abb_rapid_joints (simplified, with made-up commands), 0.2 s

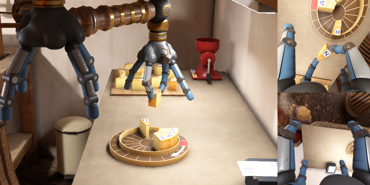R joints 38 106 -84 83 106 -98 -43, 757 -201 311, 0 0 -100, 0 100 0, 195, tips 0 -110 179, 109 0 179, 0 109 179, -109 0 179. L joints -40 90 86 119 -92 -93 21, 572 384 141, -1 0 -100, 18 -98 -1, 55, tips 0 37 179, 128 0 172, 0 -38 178, -116 0 177. Torso joints 271. Base. Camera 1370 -680 573, -60 73 -31, 77 64 1
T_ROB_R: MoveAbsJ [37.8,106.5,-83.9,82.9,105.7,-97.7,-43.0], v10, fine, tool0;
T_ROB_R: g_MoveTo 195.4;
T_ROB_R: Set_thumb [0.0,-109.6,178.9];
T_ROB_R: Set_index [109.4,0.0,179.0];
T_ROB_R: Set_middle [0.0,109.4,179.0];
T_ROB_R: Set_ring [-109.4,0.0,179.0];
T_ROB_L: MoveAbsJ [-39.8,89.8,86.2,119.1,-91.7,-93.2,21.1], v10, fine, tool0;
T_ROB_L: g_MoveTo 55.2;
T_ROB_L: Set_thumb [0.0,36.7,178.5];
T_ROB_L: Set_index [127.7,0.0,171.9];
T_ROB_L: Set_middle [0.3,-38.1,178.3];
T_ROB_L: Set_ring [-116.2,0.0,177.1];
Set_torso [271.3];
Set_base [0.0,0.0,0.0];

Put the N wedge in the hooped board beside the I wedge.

T_ROB_R: MoveAbsJ [37.8,106.4,-83.9,82.9,105.6,-97.6,-43.0], v10, fine, tool0;
T_ROB_L: MoveAbsJ [-44.3,89.8,86.4,115.1,-91.2,-93.5,40.6], v400, fine, tool0;
T_ROB_L: g_MoveTo 40.6;
T_ROB_L: Set_thumb [0.0,29.5,175.7];
T_ROB_L: Set_index [129.0,0.0,171.4];
T_ROB_L: Set_middle [0.3,-27.6,174.6];
T_ROB_L: Set_ring [-116.0,0.0,177.2];
